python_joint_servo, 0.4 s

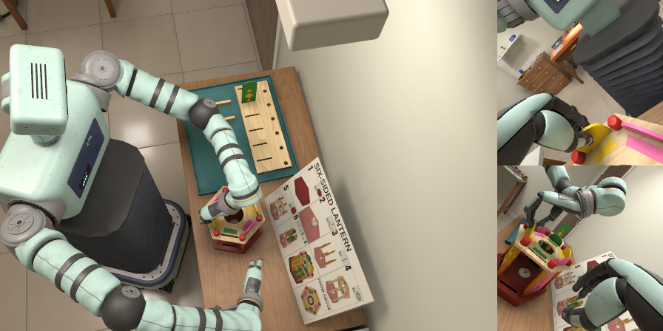R joints 103 45 -133 57 -136 -74 -89, 585 -163 200, -3 32 -95, 7 94 32, 25, tips 13 21 104, 18 58 105, 3 59 105. L joints 72 16 -46 71 141 -126 -35, 433 -32 187, -1 1 -100, 82 58 0, 0, tips 12 -34 105, 20 -46 106, 5 -47 105. Torso joints 268. Base. Camera 601 -368 1439, -7 38 -92, 97 23 2
right.servo_j([1.792, 0.794, -2.321, 1.000, -2.366, -1.298, -1.551])
right.gripper.move(0.025)
right.move_thumb(0.013, 0.021, 0.104)
right.move_index(0.018, 0.058, 0.105)
right.move_middle(0.003, 0.059, 0.105)
left.servo_j([1.255, 0.283, -0.803, 1.240, 2.460, -2.198, -0.603])
left.gripper.move(0.000)
left.move_thumb(0.012, -0.034, 0.105)
left.move_index(0.020, -0.046, 0.106)
left.move_middle(0.005, -0.047, 0.105)
torso.move(0.268)
base.move(0.000, 0.000, 0.000)

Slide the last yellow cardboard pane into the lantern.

right.servo_j([1.790, 0.792, -2.320, 0.997, -2.365, -1.299, -1.551])
right.move_middle(0.004, 0.059, 0.105)
left.servo_j([1.239, 0.280, -0.789, 1.244, 2.446, -2.200, -0.610])
left.move_thumb(0.014, -0.044, 0.101)
left.move_index(0.019, -0.041, 0.104)
left.move_middle(0.005, -0.042, 0.104)
